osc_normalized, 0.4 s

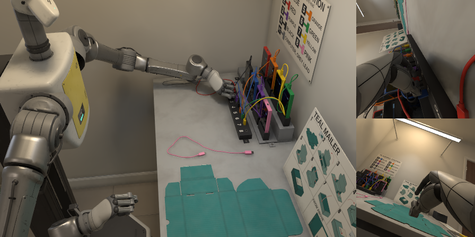R 275 -237 99, 84 31 -44, 47 -2 88, 9, tips 17 33 122, 18 68 124, 7 47 81, -11 44 71. L 733 385 46, 87 4 -49, -6 100 -2, 2, tips 18 -38 122, 19 -63 123, 7 -49 68, -11 -47 60. Base. Camera 398 -912 1025, 3 76 -65, 100 -8 -4

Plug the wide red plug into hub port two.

[0.000, 0.000, 0.000, 0.000, 0.000, 0.000, 0.83, 0.000, 0.000, 0.000, 0.000, 0.000, 0.000, 0.000, 0.000, 0.000, 0.000, 0.000, 0.000, 0.006, 0.001, 0.022, 0.000, 0.000, 0.000, 1.00, 0.007, -0.033, -0.020, 0.008, 0.019, -0.031, 0.000, 0.000, 0.000, 0.000, 0.000, 0.000, 0.000, 0.000, 0.000]
